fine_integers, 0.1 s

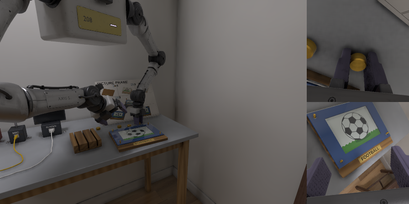R 109 11 168, -6 78 -62, 70 48 53, 94. L 7 315 14, 0 0 -100, 11 99 0, 24. Base. Camera 612 -470 398, -51 82 -25, 85 53 0
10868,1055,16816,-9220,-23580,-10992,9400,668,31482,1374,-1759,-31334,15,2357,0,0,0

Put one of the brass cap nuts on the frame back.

10436,1066,16731,-9401,-23647,-10831,5400,667,31481,1875,-1762,-31335,12,0,-1,-4,0
